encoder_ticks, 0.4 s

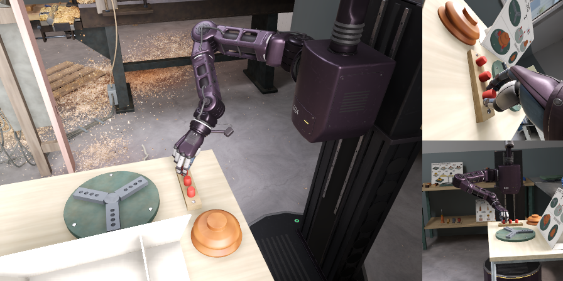R joints 93 47 -126 131 10 -43 71, 431 -60 760, 28 2 -96, 61 77 19, 16, tips 13 24 104, 20 52 105, 5 54 106, -8 34 54, -18 33 49. Torso joints 535. Base. Camera 518 647 1389, -18 -78 -59, -98 22 1
3107,2584,610,3535,2157,1562,2856,16,13,24,104,20,52,105,5,54,106,-8,34,54,-18,33,49,535,0,0,2048

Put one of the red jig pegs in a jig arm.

3187,2586,601,3558,2234,1571,2840,0,14,39,100,19,46,104,4,46,103,-8,34,51,-18,33,46,535,0,0,2048
